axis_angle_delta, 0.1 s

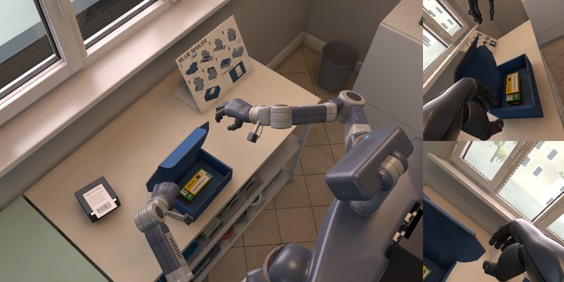R 549 -144 278, 38 7 -92, 92 9 39, 31, tips 15 24 125, 21 69 125, 4 70 125, -12 70 121, -27 72 109. L 533 151 158, 9 -15 -98, -44 88 -17, 28, tips 14 -26 124, 21 -68 125, 4 -69 125, -13 -69 121, -27 -71 109. Base. Camera 34 567 1458, 35 -44 -83, -77 -63 1

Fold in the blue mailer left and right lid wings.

right position: 2.1 -1.6 -0.8; rotation: 0.78 0.62 0.09 8.4; gripper: 3.1; thumb: 0.0 0.0 0.0; index: 0.0 0.0 0.0; ring: 0.0 0.0 0.0; little: 0.0 0.0 0.0
left position: 0.0 1.6 1.6; rotation: -0.45 0.36 0.82 8.9; gripper: 2.8; thumb: 0.1 0.1 0.0; index: 0.0 -0.1 0.0; middle: 0.0 0.0 0.0; ring: 0.0 -0.1 0.0; little: 0.0 0.0 0.0
base: 0.0 0.0 0.0
